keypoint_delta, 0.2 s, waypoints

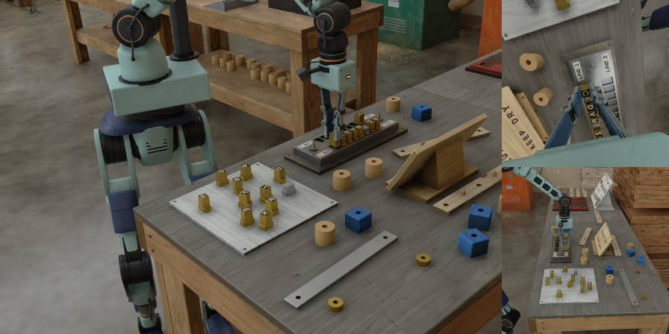R 163 632 1351, 1 100 0, -63 1 78, 19. Base. Camera 704, -3 47 88, 100 7 0

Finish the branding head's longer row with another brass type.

R501504500496500506505500494 B500500500
